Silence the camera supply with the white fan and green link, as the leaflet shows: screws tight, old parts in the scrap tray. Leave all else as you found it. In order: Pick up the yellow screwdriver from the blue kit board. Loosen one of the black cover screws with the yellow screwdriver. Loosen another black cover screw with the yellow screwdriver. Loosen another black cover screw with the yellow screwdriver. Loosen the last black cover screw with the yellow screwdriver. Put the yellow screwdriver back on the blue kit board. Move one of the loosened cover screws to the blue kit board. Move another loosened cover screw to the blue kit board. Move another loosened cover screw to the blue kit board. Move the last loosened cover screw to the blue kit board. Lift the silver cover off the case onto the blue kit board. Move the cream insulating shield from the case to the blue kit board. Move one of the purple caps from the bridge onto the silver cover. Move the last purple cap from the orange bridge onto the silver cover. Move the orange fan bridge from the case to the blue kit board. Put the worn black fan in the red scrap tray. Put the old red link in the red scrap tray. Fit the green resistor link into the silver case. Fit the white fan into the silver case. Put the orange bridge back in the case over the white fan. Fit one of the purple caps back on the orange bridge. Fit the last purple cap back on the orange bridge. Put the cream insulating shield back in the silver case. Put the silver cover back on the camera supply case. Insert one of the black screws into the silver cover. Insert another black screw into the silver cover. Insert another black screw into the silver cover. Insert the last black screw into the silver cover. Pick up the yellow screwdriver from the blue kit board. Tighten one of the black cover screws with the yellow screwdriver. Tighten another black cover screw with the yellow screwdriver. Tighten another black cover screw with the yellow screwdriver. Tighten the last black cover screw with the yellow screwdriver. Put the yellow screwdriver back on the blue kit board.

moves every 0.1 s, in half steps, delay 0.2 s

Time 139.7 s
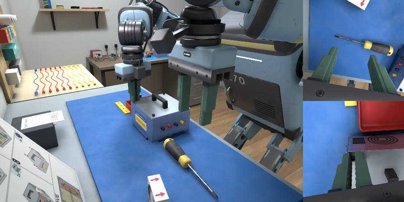C524 R484568407500600499578501563007e497499481 L519545333500600501451499587050e592509314

R500496500500388500500
R500496500500384500500
R500496500500384500500e495512505
R500496500500384500500
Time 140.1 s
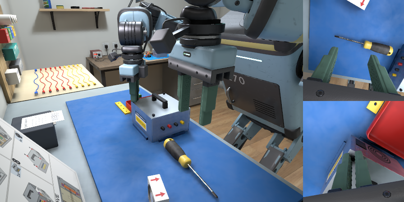C524 R484568407500600500521500598007e496502482 L519545333500600501451499587050e592509314

R500496500500384500500
R500496500500382500500
R500496502498382500500
R500496502498384500500e495512503
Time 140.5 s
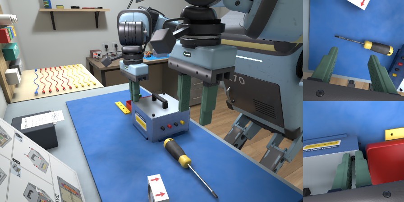C524 R485568407499600500437500578007e494506483 L519545333500600501451499587050e592509314

R500496502500384500500
R500496500500384500500
R500500500500384500500
R500502500500384500500
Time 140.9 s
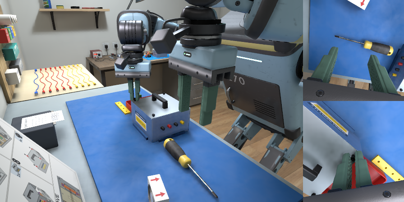C524 R485567407500600499400500500007e493510484 L519545333500600501451499587050e592509314

R500502500500384500500e498508500
R500502500500384500500
R500498500500384500500
R500500500500384500500
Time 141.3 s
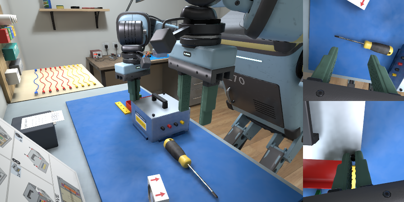C524 R484567407500600499437499422007e492513484 L519545333500600501451499587050e592509314

R500502500500382500500
R500500500500382500500e498508498
R500500500500384502500
R500500500500392502500
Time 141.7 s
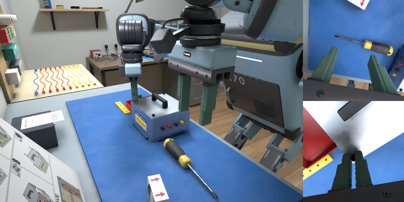C524 R485567407500600499521499402007e491517484 L519545333500600501451499587050e592509314

R500496500500434500500
R500492500500478500500
R500494500500496500500
hold
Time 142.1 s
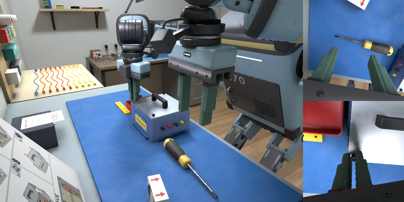C524 R484567407500600499574500433007e491518484 L519545333500600501451499587050e592509314

hold
hold
R500488500
R500476502500502500500
R497466506500510500500
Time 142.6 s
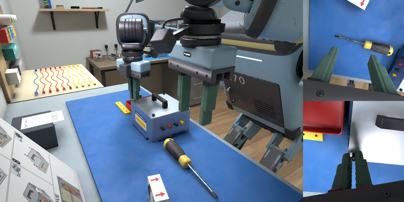C524 R484566407500600499575500433007e491518484 L519545333500600501451499587050e592509314

R494464511500522500500
R491474519500534500500e503478517
R488486524500544500500
R485494528500556498500
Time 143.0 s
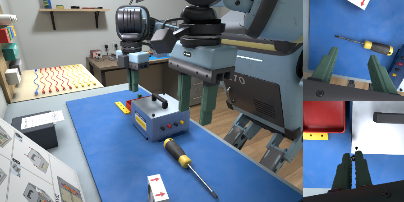C524 R484559409499600499566500425007e491515485 L519545333500600501451499587050e592509314

R480500533500566498500
R479506539502574500500
R479508543502580500500
R479512543500582500500e501496543
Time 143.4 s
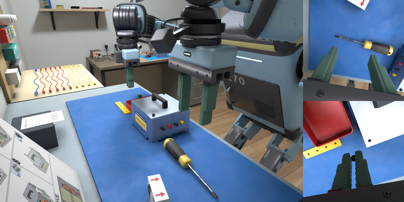C524 R480558416500600499526499404007e491513490 L519545333500600501451499587050e592509314

R477516543500584500500e501498541
R477516541500584500500e502500539
R477518541500584500500e502502537
R477522543500584500500e502506537
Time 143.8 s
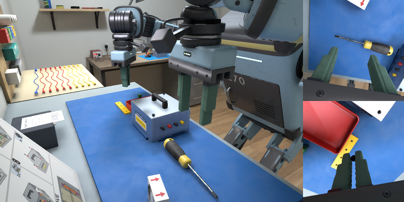C524 R475561425500600500464500407007e491513499 L519545333500600501451499587050e592509314

R477524543500582500500e502508535
R477526543500582500500e503508533
R479528541500582500500e504508535
R479530539500578500500
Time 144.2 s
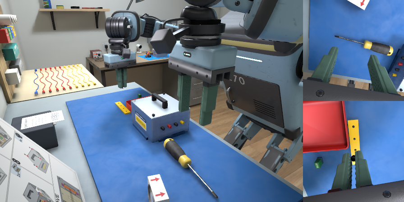C524 R470566435500600499415500447007e492514507 L519545333500600501451499587050e592509314

R480532535500570500500
R484532532502560500500
R487530526502552500500
R488534520500540500500
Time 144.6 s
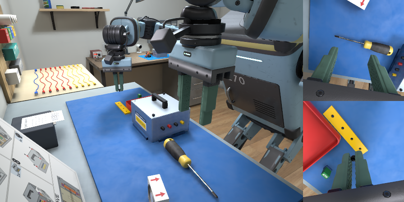C524 R465573443500600499400500501007e493516514 L519545333500600501451499587050e592509314

R491540515500530500500
R495536507500516500500
R498528502
R500516500
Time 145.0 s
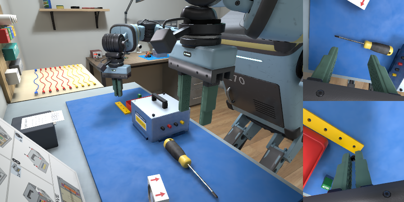C524 R463581447500600500404500528007e493520518 L519545333500600501451499587050e592509314

hold
hold
R499506496
R497514491e498498489
R497520493
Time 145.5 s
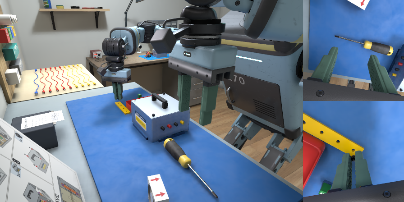C524 R463584447500600500404500529007e492521518 L519545333500600501451499587050e592509314

R498518498
L500500500
hold
hold
